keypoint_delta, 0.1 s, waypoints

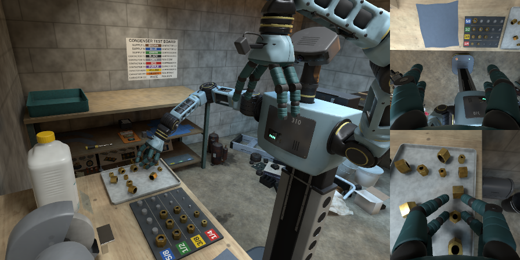R -206 547 906, -50 77 -40, -62 0 79, 20, tips 19 -18 131, 19 18 131, -19 19 131, -19 -18 131. L 151 129 478, 0 100 0, -52 0 86, 112, tips 19 66 131, 19 -66 131, -19 -66 131, -19 66 131. Base. Camera 581, 2 38 92, 100 -5 0

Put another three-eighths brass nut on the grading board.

R500496500488500516512500484t500518492i500474488m500472487r500527487 L502500500499500499499501499 B501501500
